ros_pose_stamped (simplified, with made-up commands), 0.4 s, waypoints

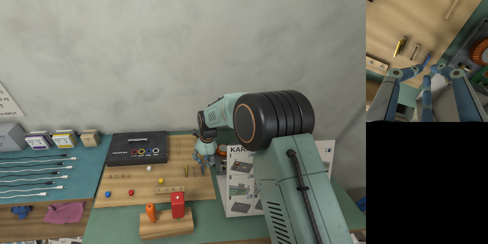R 554 102 86, -1 -1 -100, 5 -100 1, 18, tips 0 -18 147, 14 9 146, -15 9 146. Base. Camera 55 209 762, 75 -1 -66, -2 -100 0
pose: {position: {x: 0.5544, y: 0.1021, z: 0.0863}, orientation: {x: 1.000, y: 0.025, z: -0.006, w: 0.003}}
gripper: {position: 0.0183}
thumb: {thumb_x: 0.0000, thumb_y: -0.0176, thumb_z: 0.1468}
index: {index_x: 0.0144, index_y: 0.0086, index_z: 0.1462}
middle: {middle_x: -0.0147, middle_y: 0.0086, middle_z: 0.1464}
base: {forward: 0.0000, left: 0.0000, turn_left: 0.000}

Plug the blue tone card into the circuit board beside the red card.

pose: {position: {x: 0.5534, y: 0.1031, z: 0.0705}, orientation: {x: 1.000, y: 0.025, z: -0.004, w: 0.003}}
thumb: {thumb_x: 0.0000, thumb_y: -0.0182, thumb_z: 0.1466}
index: {index_x: 0.0147, index_y: 0.0087, index_z: 0.1464}
middle: {middle_x: -0.0142, middle_y: 0.0092, middle_z: 0.1465}
base: {forward: 0.0001, left: -0.0001, turn_left: 0.000}
